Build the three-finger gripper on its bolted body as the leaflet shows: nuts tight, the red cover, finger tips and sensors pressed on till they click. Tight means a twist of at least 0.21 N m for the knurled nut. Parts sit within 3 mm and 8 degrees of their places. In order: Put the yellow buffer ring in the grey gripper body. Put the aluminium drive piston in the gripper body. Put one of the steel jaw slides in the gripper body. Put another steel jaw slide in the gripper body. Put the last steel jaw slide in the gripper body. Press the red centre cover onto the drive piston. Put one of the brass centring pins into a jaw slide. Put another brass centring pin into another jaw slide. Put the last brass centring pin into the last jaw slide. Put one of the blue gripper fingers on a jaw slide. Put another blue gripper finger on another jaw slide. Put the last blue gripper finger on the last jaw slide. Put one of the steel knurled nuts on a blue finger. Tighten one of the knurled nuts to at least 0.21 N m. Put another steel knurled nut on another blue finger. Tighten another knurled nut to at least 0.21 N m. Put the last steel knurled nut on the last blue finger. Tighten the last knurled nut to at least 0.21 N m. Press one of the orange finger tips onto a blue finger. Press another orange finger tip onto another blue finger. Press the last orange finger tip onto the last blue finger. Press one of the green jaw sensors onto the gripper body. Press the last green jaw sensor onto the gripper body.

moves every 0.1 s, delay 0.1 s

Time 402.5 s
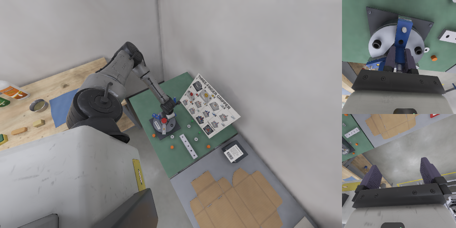C565 R573557155500600500536500407094e517514096 L494700334501600500552500415019e447596369 E570566

hold
hold
L500500500500500500510
hold
hold
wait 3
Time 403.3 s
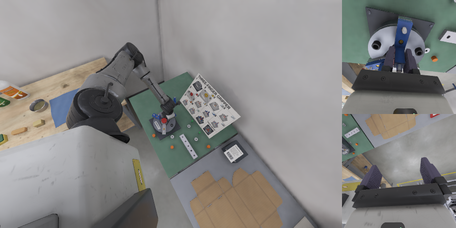C565 R573557155500600500536500407094e517514096 L494701335501600500552500415029e447597368 E570566

hold
hold
L500489500500500500503
L500477500
L501466503500499500500
L502462508500496500500
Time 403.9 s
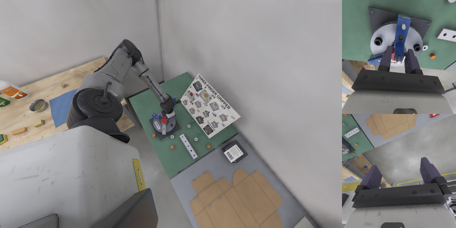C565 R573557155500600500536500407094e517514096 L494694335501600500552500415032e445594369 E570566

L506473523500489500500
L509490537500482500500
L511505544500478500500e501493502
L511514544500478501500
L512519543500478500500
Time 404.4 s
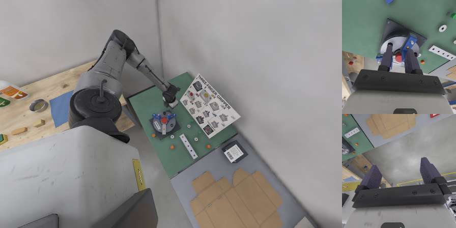C565 R573557155500600500536500407094e517514096 L498687351500600501574500433032e440585371 E570566

L511522541500479500500
L510523541500479500500
L510524540500480500500
L509525537500481500500
L509524534500483500500
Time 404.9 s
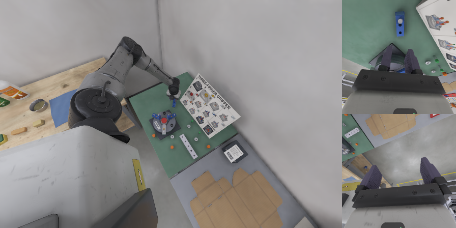C565 R573556155500600500536500407094e517514096 L503699374500600500595500467032e447591370 E570566

L507519527500486500500
L504514519501490500500
L502508510
hold
L500500500500500500500
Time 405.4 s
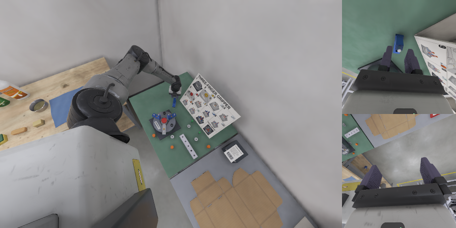C565 R573556155500600500536500407094e517514096 L506707385500600500599500486032e455599367 E570566

hold
hold
L500508500
L501517501
L501520500
L500519500
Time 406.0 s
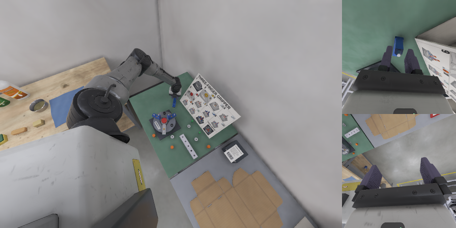C565 R573556155500600500536500407094e517514096 L506712385500600500599500486032e456602366 E570566

L500519500
L500519500
L500514500e507509493
L499508500e506504497
L500503501
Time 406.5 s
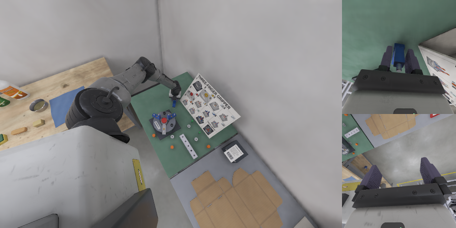C565 R573556155500600500536500407094e517514096 L506721385500600500599500486032e462610362 E570566

L500501500
hold
hold
L500500500500500500475
hold
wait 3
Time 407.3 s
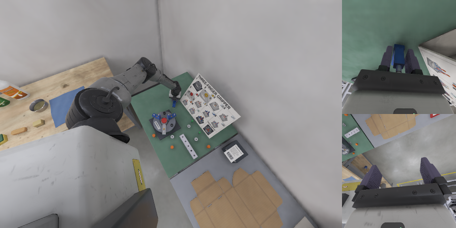C565 R573556155500600500536500407094e517514096 L506721385500600500599500486031e462610362 E570566

hold
hold
hold
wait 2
L500489500
L499476498
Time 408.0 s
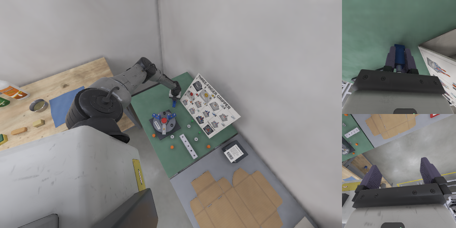C565 R573556155500600500536500407094e517514096 L506720385500600500599500486019e461609363 E570566

L498463495
L496456488500499500500
L493454480
L491455473499498500500
L490458467499497500500
